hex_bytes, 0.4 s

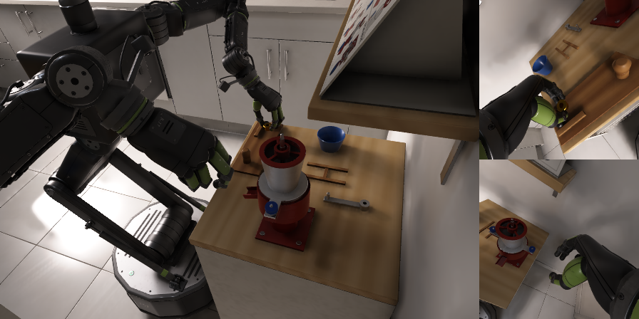R -94 362 364, 6 98 17, 93 0 -36, 36, tips 15 21 124, 24 72 125, 6 72 125, -10 40 66, -22 39 60. L 26 640 848, 1 100 0, -85 1 52, 22, tips 15 -27 124, 24 -64 125, 6 -63 125, -10 -41 60, -21 -40 54. Base. Camera 686, -7 68 73, 99 10 0

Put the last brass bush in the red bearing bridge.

800800800800800800A04800800800800800800800800800800800800800800800A2D66956681E7F285CECD800800800800800800800800800800800800800800800800800800
